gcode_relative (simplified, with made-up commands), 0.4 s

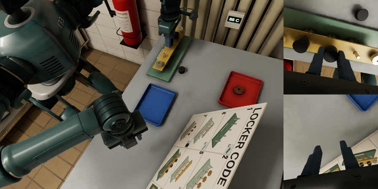R 487 -166 127, 0 0 -100, 61 79 0, 38. L 429 282 96, -1 0 -100, -4 -100 0, 27. Base. Camera 650 -254 655, -33 39 -86, 89 44 -14

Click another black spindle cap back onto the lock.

T2 G91 G1 X0.1 Y0.1 Z-9.8 A0.0 B0.0 C0.0 S0.0
